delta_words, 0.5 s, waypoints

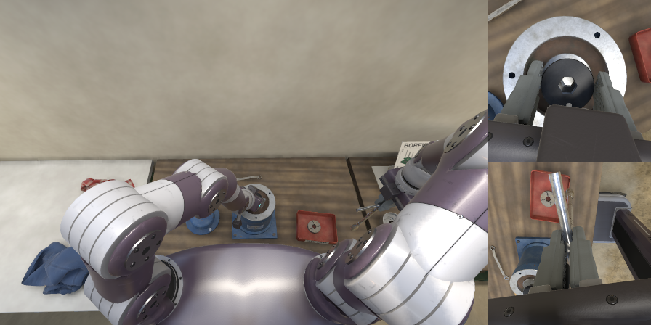R 391 616 263, 0 100 0, 23 0 -97, 9. L 45 832 383, 30 84 44, 83 0 -56, 57. Base. Camera 1064, 0 84 55, 100 0 0

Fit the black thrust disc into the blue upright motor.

R right 3 down 1 away 1 tipaway 0 close 9 L right 2 up 3 away 1 tipaway 0 close 10 B500499499
